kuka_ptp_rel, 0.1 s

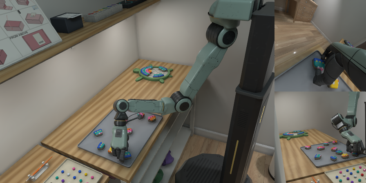R joints -55 26 82 35 -89 -60, 309 554 14, -1 3 -100, -51 86 3, 25, tips 22 24 130, 22 85 131, 8 52 89, -14 48 79. Torso joints 626. Base. Camera -294 1056 893, 57 -62 -53, -77 -63 -9

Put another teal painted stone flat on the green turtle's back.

GRIP(10.4)
SET_thumb({thumb_x 0.3, thumb_y 2.4, thumb_z -0.7})
SET_index({index_x 0.5, index_y -1.6, index_z -0.4})
SET_middle({middle_x 0.0, middle_y 0.0, middle_z -1.0})
SET_ring({ring_x 0.0, ring_y 0.0, ring_z -1.0})
